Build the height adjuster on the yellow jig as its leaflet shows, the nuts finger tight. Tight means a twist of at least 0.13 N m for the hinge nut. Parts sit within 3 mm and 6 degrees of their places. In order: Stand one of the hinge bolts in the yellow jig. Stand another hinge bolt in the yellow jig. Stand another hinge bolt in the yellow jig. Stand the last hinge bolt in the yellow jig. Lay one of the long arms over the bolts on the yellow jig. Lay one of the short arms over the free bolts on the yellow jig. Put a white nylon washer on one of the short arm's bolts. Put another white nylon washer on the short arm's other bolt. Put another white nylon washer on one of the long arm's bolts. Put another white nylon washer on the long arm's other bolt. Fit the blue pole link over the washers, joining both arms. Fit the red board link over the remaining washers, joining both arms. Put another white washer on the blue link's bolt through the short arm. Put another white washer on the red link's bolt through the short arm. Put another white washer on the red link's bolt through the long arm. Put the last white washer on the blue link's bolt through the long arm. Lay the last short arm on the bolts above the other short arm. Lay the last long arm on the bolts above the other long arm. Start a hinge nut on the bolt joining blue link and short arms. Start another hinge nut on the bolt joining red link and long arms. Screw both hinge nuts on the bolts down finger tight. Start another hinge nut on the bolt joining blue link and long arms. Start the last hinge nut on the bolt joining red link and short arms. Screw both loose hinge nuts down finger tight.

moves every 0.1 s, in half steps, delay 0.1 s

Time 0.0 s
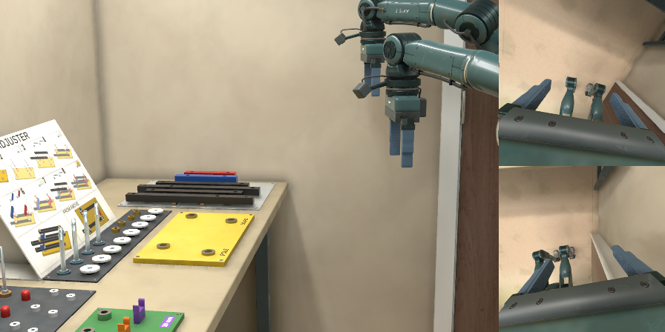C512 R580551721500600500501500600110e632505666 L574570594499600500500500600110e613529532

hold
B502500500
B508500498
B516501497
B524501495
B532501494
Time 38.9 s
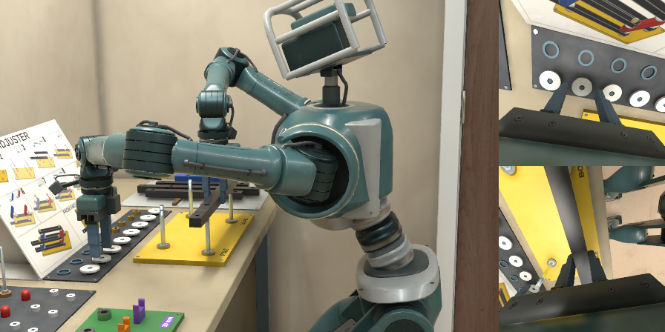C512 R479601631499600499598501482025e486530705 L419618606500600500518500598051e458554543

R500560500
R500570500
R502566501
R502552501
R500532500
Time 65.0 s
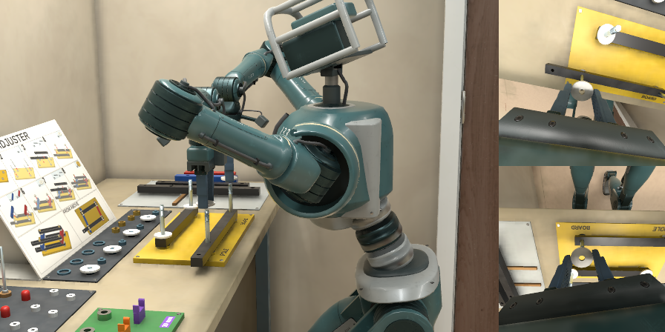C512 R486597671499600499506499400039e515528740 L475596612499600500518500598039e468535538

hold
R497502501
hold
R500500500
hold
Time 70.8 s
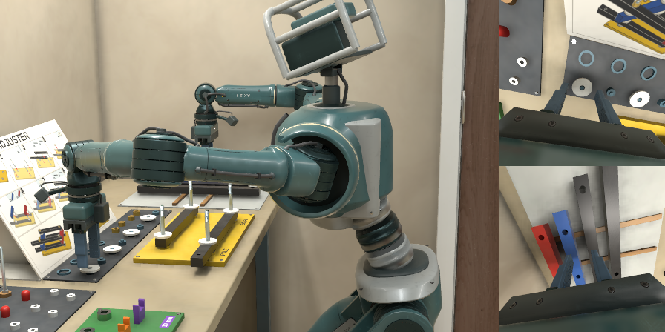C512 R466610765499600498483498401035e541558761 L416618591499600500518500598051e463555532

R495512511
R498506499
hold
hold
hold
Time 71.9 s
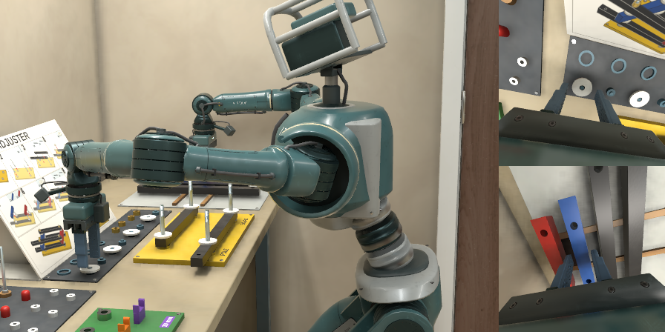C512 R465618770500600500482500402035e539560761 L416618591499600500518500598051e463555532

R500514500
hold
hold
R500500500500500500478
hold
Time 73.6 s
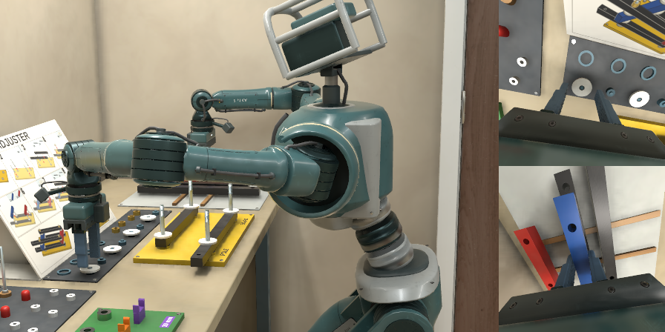C512 R464612755500600501479501402025e539558761 L416618591499600500518500598051e463555532

R500472397498506499500
R499470399498504499500
R499472399498504499500
R498472396499506502500
R498472396499506502500e456460476
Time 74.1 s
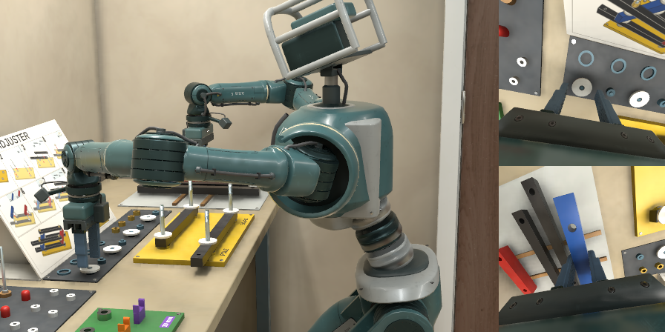C512 R464605727500600500474500403025e532553758 L416618591499600500518500598051e463555532

R500472397498504499500
R498470396498504499500
R497472398500506500500
R500478397500506500500
R498482396499504502500e445460448
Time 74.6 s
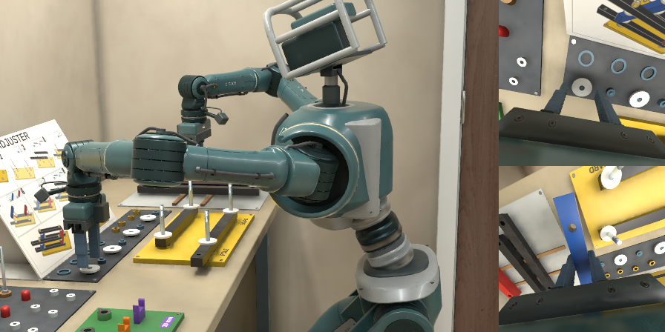C512 R463597698500600500469500405025e518542750 L416618591499600500518500598051e463555532

R498488396497504501500e446460442
R499492394498506499500
R499496394500506500500
R497496394500506500500
R498494396
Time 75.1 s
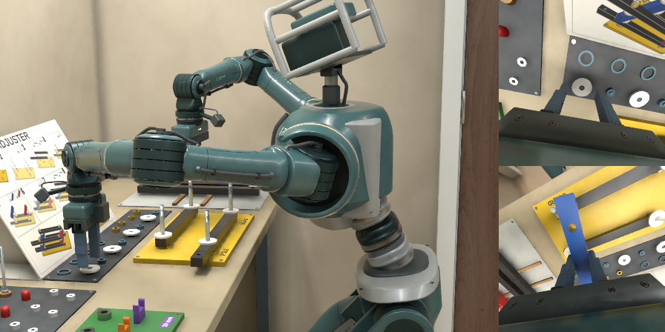C512 R463594669500600500464500407025e502532733 L416618591499600500518500598051e463555532

R499496394497504501500
R500496393497506501500
R497494394500506500500e469482406
R498494396500506500500e474484404
R498496396
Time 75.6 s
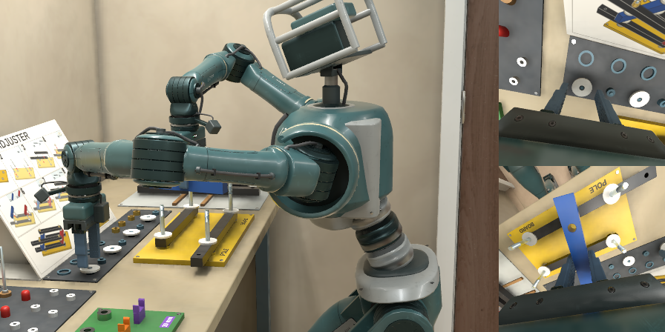C512 R463593639500600500459500409025e489528709 L416618591499600500518500598051e463555532

R500500411499504502500
R500506433499504502500
R498508463
R498508490
R499506502
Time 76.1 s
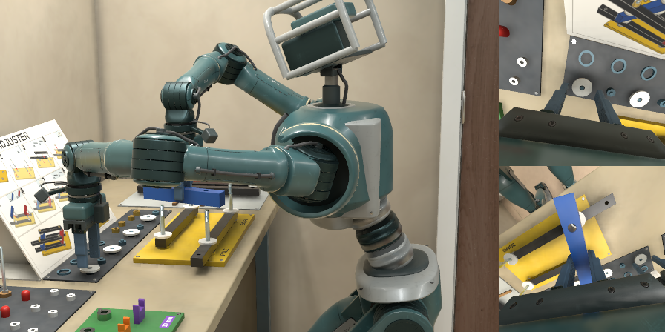C512 R462594618500600500456500410025e485527689 L416618591499600500518500598051e463555532

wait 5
R500498500
hold
hold
R500502500
R501506498
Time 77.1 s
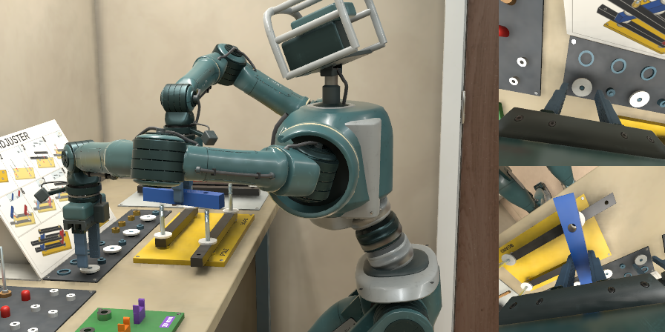C512 R462595619500600499456499410025e485528689 L416618591499600500518500598051e463555532

R501510498
R500514500
R500514500
R500510500
hold
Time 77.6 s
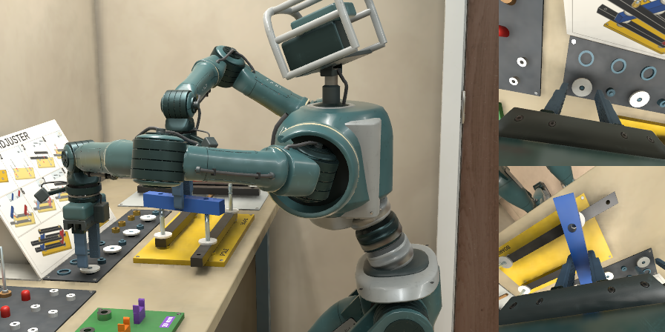C512 R462599618500600500456499410025e484529689 L416618591499600500518500598051e463555532

hold
hold
R500512500
R500528500
R500546500
R502554501
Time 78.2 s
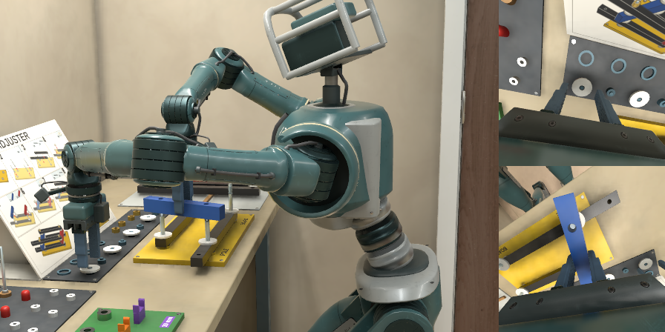C512 R462602618499600500456499410025e483530689 L416618591499600500518500598051e463555532

R500548500
R500534500
R500520500
R500510500
hold
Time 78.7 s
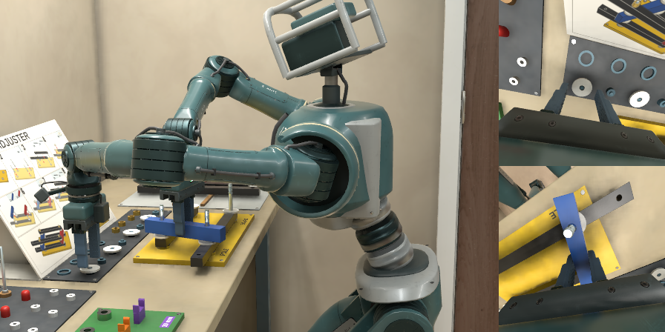C512 R462613618500600500456499410025e480535688 L416618591499600500518500598051e463555532

hold
R500502500500500500510
hold
R500500500
hold
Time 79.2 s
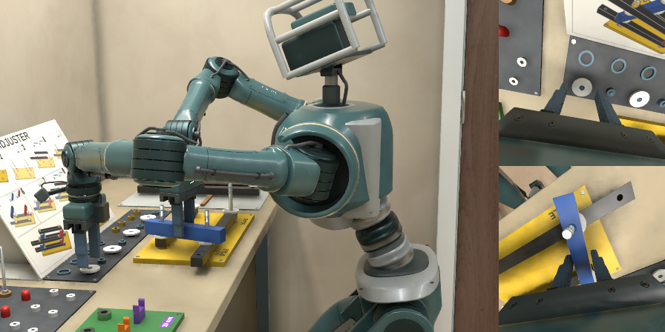C512 R462614618500600499456499410035e480535688 L416618591499600500518500598051e463555532

R502498501
R502490501
R500478500
R499460502
R499446511
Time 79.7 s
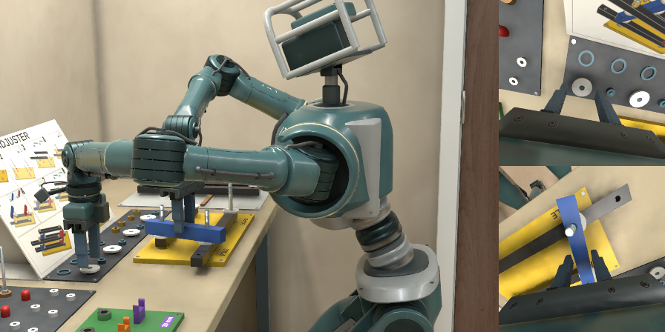C512 R462610619500600499456499410035e481534688 L416618591499600500518500598051e463555532

R501446538500498500500
R502458568
R502474590500496500500
R502486604500494500500
R501492610500494500500
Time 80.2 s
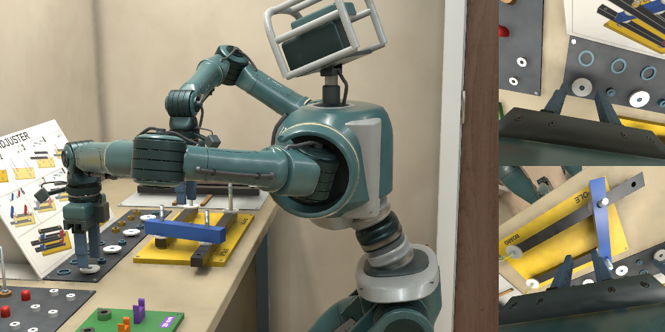C512 R463599635500600499458499409035e486529702 L416618591499600500518500598051e463555532

R502494613503496499500
R503494609503496499500e548506587
R503494611500494500500e555510586
R503494611500494500500
R501494610501494498500
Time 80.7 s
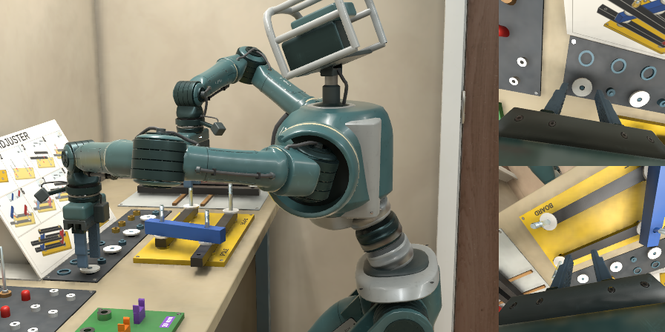C512 R464597666499600499463498407035e499531729 L416618591499600500518500598051e463555532

R502498608503494499500
R503500611
R502504608500496500500
R501510610501494498500e563534549
R502514608503494499500e562534542
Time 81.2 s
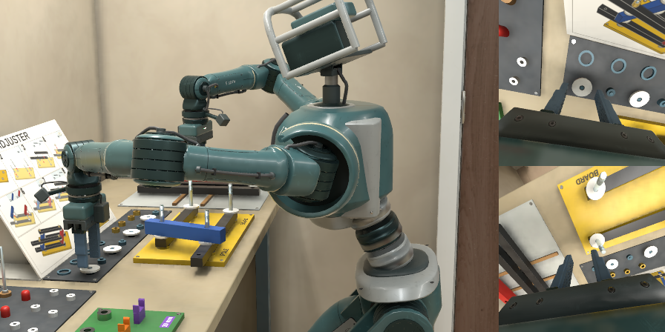C512 R465598696500600499468499405035e516541748 L416618591499600500518500598051e463555532

R501514606502496501500e556536535
R500516607502496501500e553534529
R501516610503494499500
R502516608501494498500
R502518608500496500500
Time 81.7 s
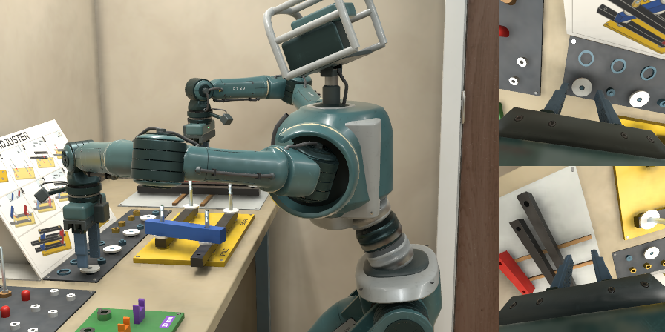C512 R465602727500600500473500404035e532550758 L416618591499600500518500598051e463555532

R502518608502496501500
R503518609503494499500
R502516608
R500516607500496500500e510508503
R500516607502494501500e506502501
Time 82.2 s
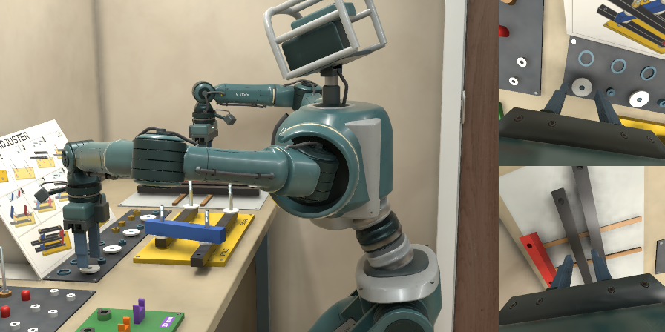C512 R466607757500600500477500403035e540558761 L416618591499600500518500598051e463555532

R499516605502494501500
R499518591502496501500
R499520573502496501500
R497516541
R497512514
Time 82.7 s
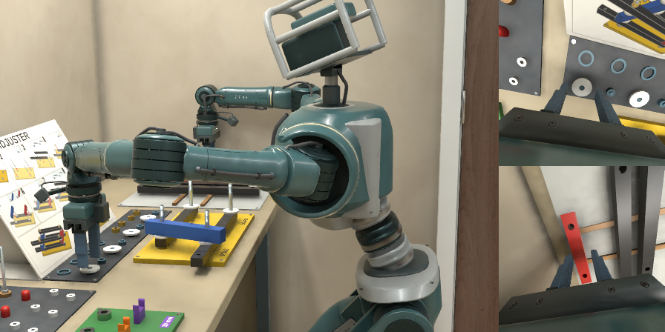C512 R467612781500600500482500402035e540559761 L416618591499600500518500598051e463555532

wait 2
R498500499
hold
R500502500
R500508500
R500514500
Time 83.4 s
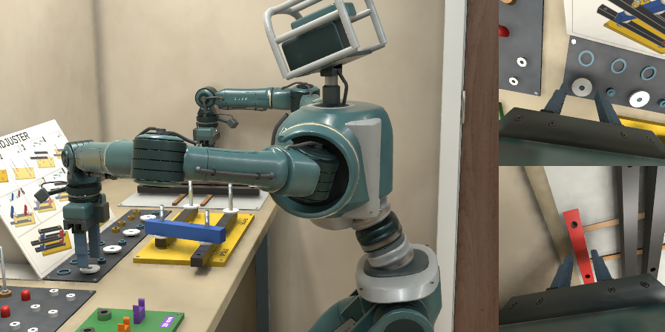C512 R467614782500600501482501402035e539560761 L416618591499600500518500598051e463555532

R500524500
R500532500
R499530502
R500524500
R500512500
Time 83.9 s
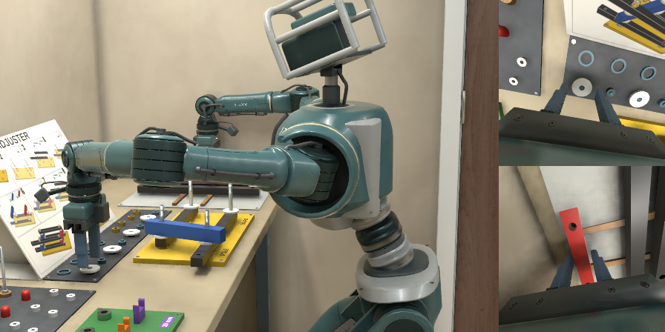C512 R467620782500600501482501402035e539561761 L416618591499600500518500598051e463555532

hold
R500500500
R500500500500500500478
hold
hold
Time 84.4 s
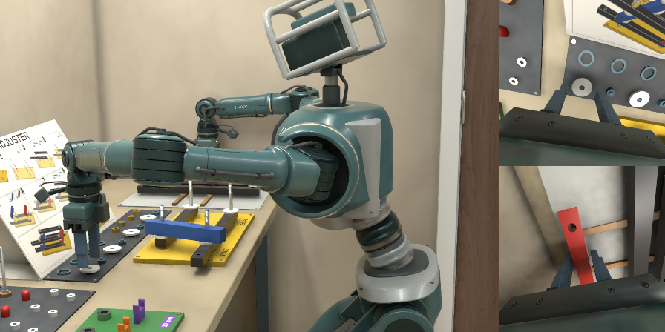C512 R467622782500600501482501402030e539562761 L416618591499600500518500598051e463555532

hold
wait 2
R500492500
R500482496
R501470480
R503464459499502502500
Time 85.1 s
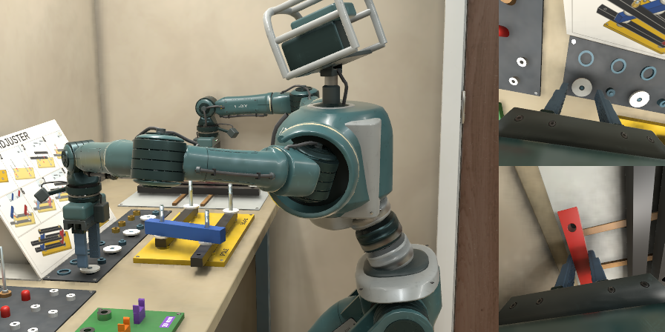C512 R467620782500600501482501402025e539562761 L416618591499600500518500598051e463555532

R504466430500506500500
R506472407500508500500
R507476396500508500500e513492500 L500500500
R507474396498508499500e501486498
R507474396498508499500e495486497
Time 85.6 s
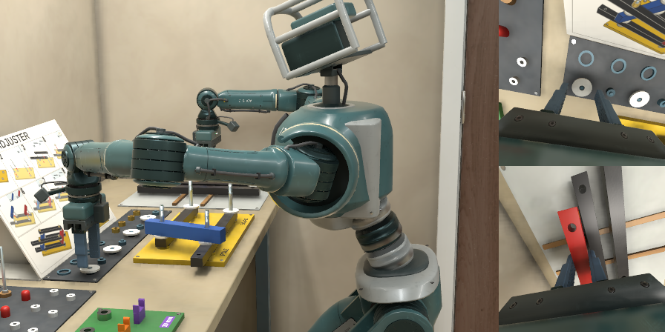C512 R468612761499600501477501403025e543561762 L416618591499600500518500598051e463555532

R507476396498508499500e488484496
R507476396498506499500
R508476394498506499500
R508476394498508499500
R505476395500508500500
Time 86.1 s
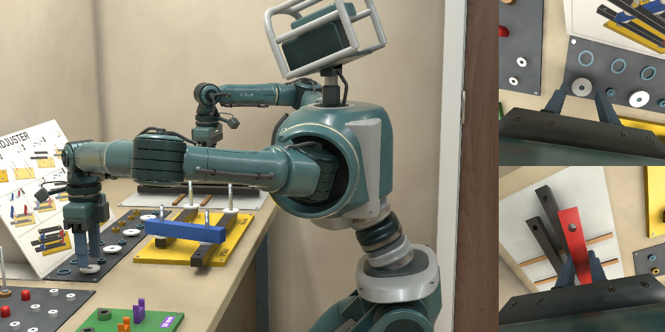C512 R470605733500600500470500405025e539556760 L416618591499600500518500598051e463555532

R505476395499508502500e458458481
R506476394497508501500
R507474396498508499500
R507476396498508499500
R505476395498508499500e442450455
